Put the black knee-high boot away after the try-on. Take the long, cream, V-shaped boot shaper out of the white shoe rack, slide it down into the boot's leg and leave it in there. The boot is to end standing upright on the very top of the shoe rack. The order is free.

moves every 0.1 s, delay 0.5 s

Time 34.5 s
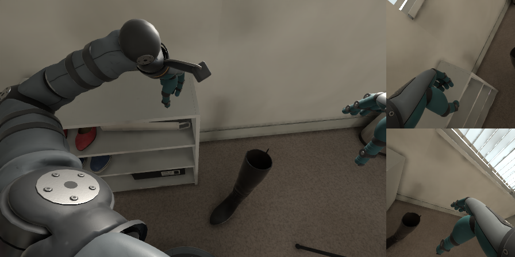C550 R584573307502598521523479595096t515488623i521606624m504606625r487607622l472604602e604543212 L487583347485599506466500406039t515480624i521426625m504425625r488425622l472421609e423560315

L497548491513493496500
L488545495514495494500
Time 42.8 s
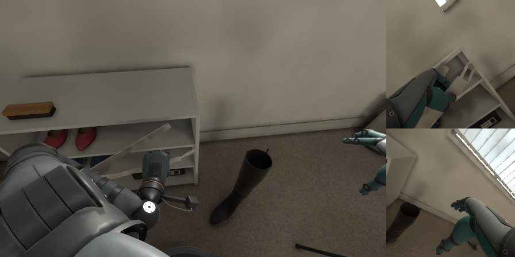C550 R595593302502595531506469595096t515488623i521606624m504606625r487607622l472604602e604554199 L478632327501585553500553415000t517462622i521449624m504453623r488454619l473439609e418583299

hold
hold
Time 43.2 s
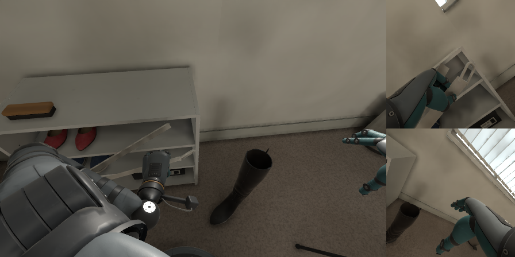C550 R595593302502595531506469595096t515488623i521606624m504606625r487607622l472604602e604554198 L478633327501585553499553415000t517462622i521449624m504453623r488454620l473439609e418583299

L534491493504506489500
L539488493505508487500
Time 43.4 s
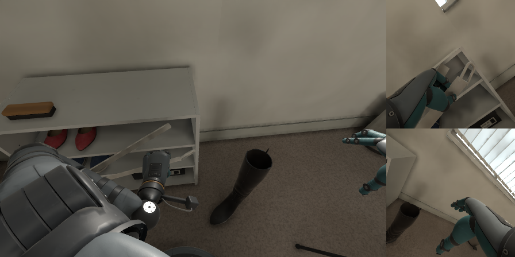C550 R595593302502595531506469595096t515488623i521606624m504606625r487607622l472604602e604554198 L478633327501585553500553415000t517462622i521449624m504453623r488454620l473439609e418583299

L542484494504509486500e516516500
L544481495503509485500e518515503
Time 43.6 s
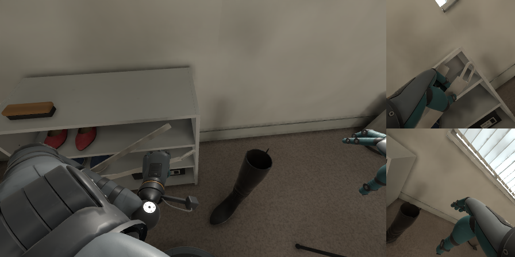C550 R595593302502595531506469595096t515488623i521606624m504606625r487607622l472604602e604554198 L479633327501584554500554416000t517462622i521449624m504453623r488454620l473439609e418583299

L543478497503509485500
L541476500502509485500
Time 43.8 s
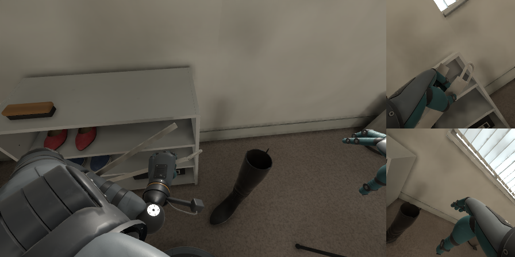C550 R595593302502595531506469595096t515488623i521606624m504606625r487607622l472604602e604554198 L486631326510583555501556417000t516462622i521449624m504453623r488455620l473439609e419586298

L540473502501509484500
L539471504501510484500
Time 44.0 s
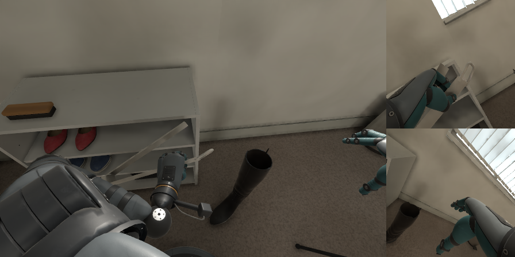C550 R595593302502595531506469595096t515488623i521606624m504606625r487607622l472604602e604554199 L495628324522579557501558419000t516462622i521449624m505453623r488455619l472439609e422590296

L537470505500511485500
L535468506499511486500t497468483r501502499l500501500e515497514
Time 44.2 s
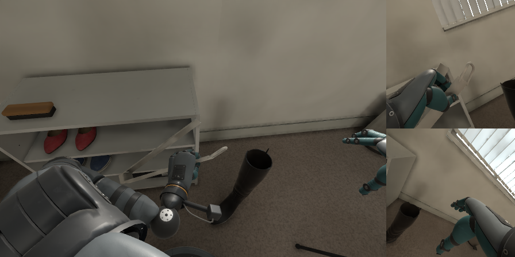C550 R595593302502595531506469595096t515488623i521606624m504606625r487607622l472604602e604553198 L506624323535575557503560420000t516462622i521449624m505453623r488455619l472439609e426594297

L532465507499511486500e514495516
L530463508499511486500e512493516
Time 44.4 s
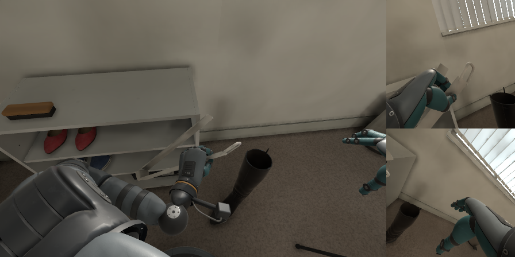C550 R595593302502595531506469595096t515488623i521606624m504606625r487607622l472604602e604554198 L516618324547569555505560420000t516462622i521449624m505453623r488455619l472439609e429596298

L526461508498512486500t496468483r500501500e509490516
L523459507498512486500e506487516
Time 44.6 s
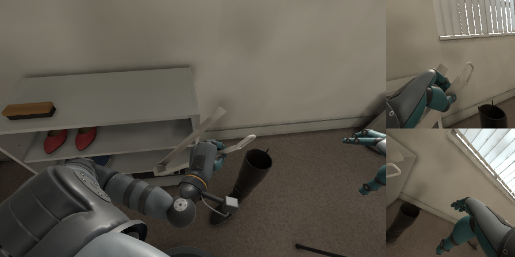C550 R595593302502595531506469595096t515488623i521606624m504606625r487607622l472604602e604553198 L525611324559562551506560420000t517462622i521449624m505453623r488455619l472439609e433598299

L519458507498513487500e504485516
L516459507497513488500e502484515
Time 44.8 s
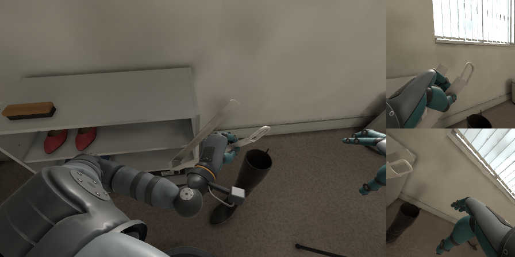C550 R595593302502595531506469595096t515488623i521606624m504606625r487607622l472604602e604554198 L533604325570556545506558419000t516462622i521449624m505453623r489456619l472440609e436598302

L514462506496513488500e501485513
L514465505496513488500e502488510
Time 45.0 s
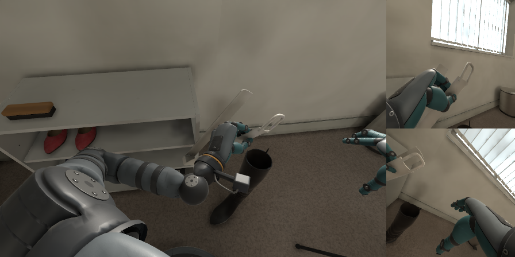C550 R595593302502595531506469595096t515488623i521606624m504606625r487607622l472604602e604554198 L540595327579548538505556418000t516462622i521449624m505453623r489456619l472440609e439596305

L514472504496512488500e504493507
L514479503495512489500
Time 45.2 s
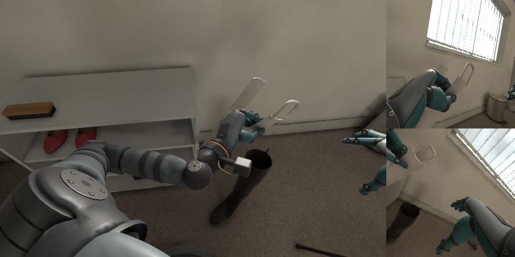C550 R595593302502595531506469595096t515488623i521606624m504606625r487607622l472604602e604554198 L546586328587540529503554416000t516462622i520449624m505453623r489456619l472440609e440594309

L513486501494511490500
L512491500494509490500
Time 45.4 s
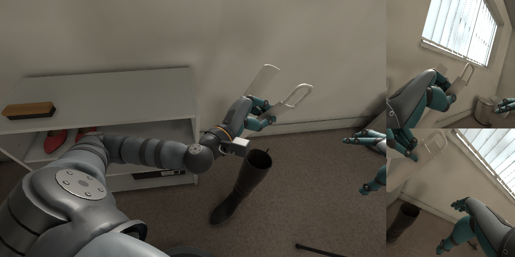C550 R595593302502595531506469595096t515488623i521606624m504606625r487607622l472604602e604554198 L549577329593532519499552415000t516462622i520449624m505453623r489456619l472440609e441590312

L511495499494508492500
L509497499495506494500
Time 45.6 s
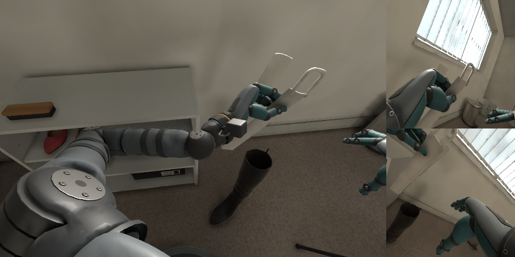C550 R595593302502595531506469595096t515488623i521606624m504606625r487607622l472604602e604554198 L553569330597524508495549413000t516462622i520449624m505453623r489456619l472440609e441588314

L504498500498503496500t496468483i498520489m500511492r500502499l500501500
hold
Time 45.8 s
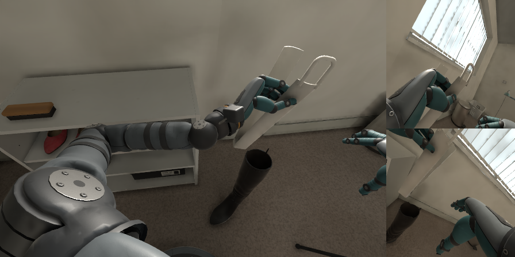C550 R595593302502595531506469595096t515488623i521606624m504606625r487607622l472604602e604554198 L556565330599516498491546412000t516462622i520449624m505453623r489456619l472440609e443587315

L499499499
hold
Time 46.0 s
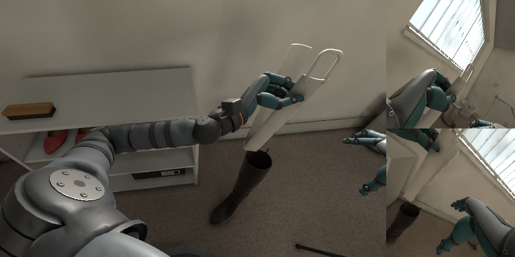C550 R595593302502595531506469595096t515488623i521606624m504606625r487607622l472604602e604554198 L559564330599509491488542410000t516462622i520449624m505453623r489456619l472440609e445588315

Li497519490r501502499
hold
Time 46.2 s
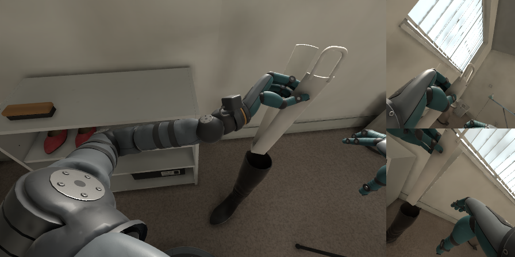C550 R595593302502595531506469595096t515488623i521606624m504606625r487607622l472604602e604554198 L561563330599504487486539409000t516462622i521449624m505453623r489456619l472440609e447590314

L499499499
hold
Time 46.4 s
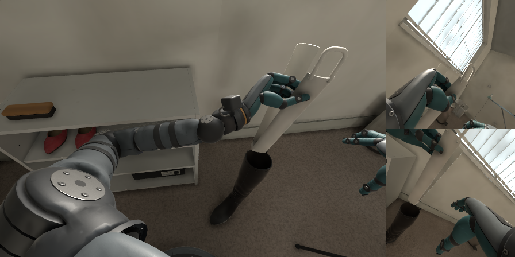C550 R595593302502595531506469595096t515488623i521606624m504606625r487607622l472604602e604554198 L561563330599504486486540409000t516462623i522450624m505453623r488457619l472441609e447591314

hold
L500511499498500496500
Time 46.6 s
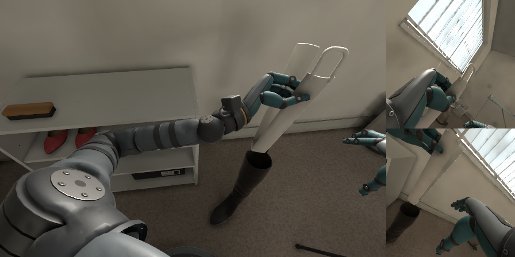C550 R595593302502595531506469595096t515488623i521606624m504606625r487607622l472604602e604554198 L561563330599504486486540409000t516462623i522450624m505453622r488457619l472441609e447591314

L500524500495500494500e507535470
L500533501496500496500e508538463
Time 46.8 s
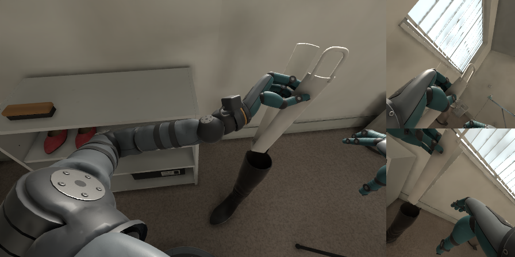C550 R595593302502595531506469595096t515488623i521606624m504606625r487607622l472604602e604554198 L561563330599504486486540409000t516462623i522450624m505453622r489457619l472441609e447591314

L500535500499500498500e508533460
L499539500
L499543500
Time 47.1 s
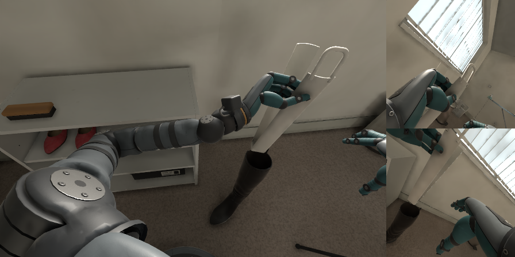C550 R595593302502595531506469595096t515488623i521606624m504606625r487607622l472604602e604554198 L561563330599504486486540409000t516462623i522450624m505453622r489457619l472441609e447591314

L499545500
L500545499
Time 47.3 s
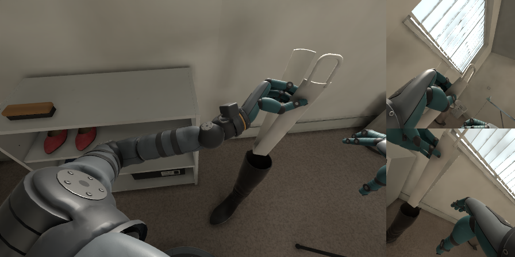C550 R595593302502595531506469595096t515488623i521606624m504606625r487607622l472604602e604553198 L561568330599499486487537408000t516462623i522450624m505453622r489457619l472441609e448598308

L500544499
L499544499
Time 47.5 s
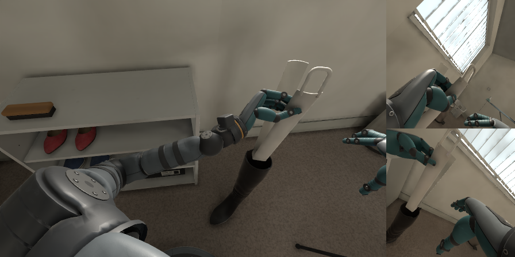C550 R595593302502595531506469595096t515488623i521606624m504606625r487607622l472604602e604553198 L561575330599497486488536407000t516462623i522450624m505453622r489457619l472441609e450606299

L499544499500500500500
L500542499
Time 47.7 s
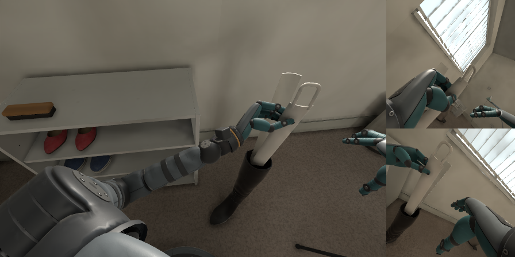C550 R595593302502595531506469595096t515488623i521606624m504606625r487607622l472604602e604554198 L561585330599497486488536407000t516462623i522450624m505453622r489457619l472441609e453612288

L500538499e514500499
L499534500e507500508
